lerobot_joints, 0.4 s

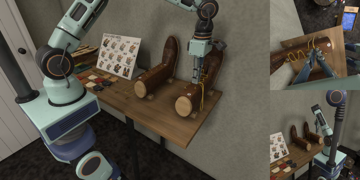R joints 9 45 -46 86 34 64 28, 468 -346 185, 1 0 -100, -100 -1 -1, 6. Torso joints 437. Base. Camera -147 -558 534, 60 59 -54, 66 -75 -8
{"j1.pos": 9.1, "j2.pos": 44.7, "j3.pos": -45.6, "j4.pos": 85.6, "j5.pos": 34.2, "j6.pos": 63.7, "j7.pos": 28.0, "grip.pos": 4, "t1.pos": 437.4, "forward.pos": 0.0, "left.pos": 0.0, "turn_left.pos": 0.0}

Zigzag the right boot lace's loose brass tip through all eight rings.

{"j1.pos": 8.2, "j2.pos": 44.2, "j3.pos": -45.6, "j4.pos": 86.7, "j5.pos": 34.1, "j6.pos": 63.3, "j7.pos": 28.5, "grip.pos": 0, "t1.pos": 437.4, "forward.pos": -0.1, "left.pos": 0.0, "turn_left.pos": 0.0}
